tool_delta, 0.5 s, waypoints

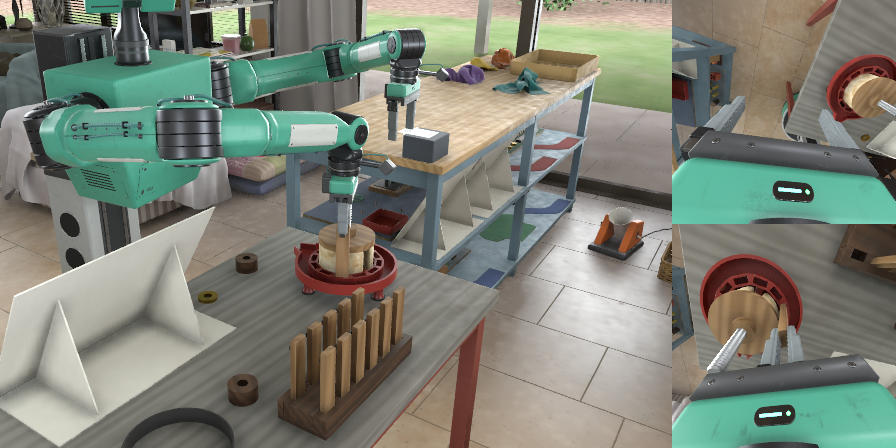R 26 583 1288, 0 100 0, -14 0 -99, 11. L 171 465 1615, 0 100 -1, -44 -1 -90, 110. Base. Camera 768, 1 41 91, 100 -2 0

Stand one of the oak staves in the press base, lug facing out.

R500500504500500500521 L500500500 B500500500
